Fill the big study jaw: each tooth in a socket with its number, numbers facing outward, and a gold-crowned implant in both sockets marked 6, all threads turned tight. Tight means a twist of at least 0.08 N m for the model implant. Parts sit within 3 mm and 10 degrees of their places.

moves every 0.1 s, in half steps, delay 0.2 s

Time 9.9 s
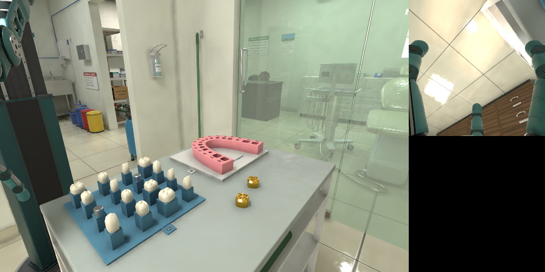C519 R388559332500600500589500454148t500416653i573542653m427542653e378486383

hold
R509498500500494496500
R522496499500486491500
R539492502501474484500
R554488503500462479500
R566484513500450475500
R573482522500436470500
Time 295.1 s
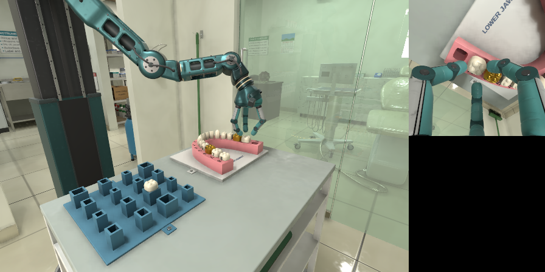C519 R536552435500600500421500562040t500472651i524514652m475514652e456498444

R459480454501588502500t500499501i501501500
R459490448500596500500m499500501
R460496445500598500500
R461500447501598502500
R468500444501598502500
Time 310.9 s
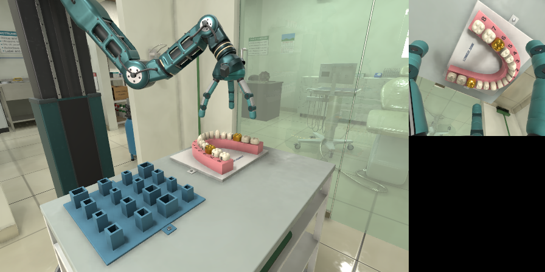C519 R518533411500600500427500569148t500416653i573542653m427542652e447505434

hold
hold
hold
hold
hold
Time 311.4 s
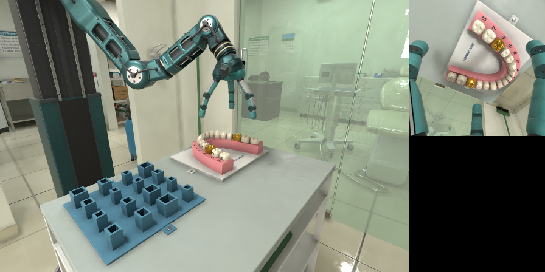C519 R518533411500600500427500569148t500416653i573542653m427542652e447505434

done
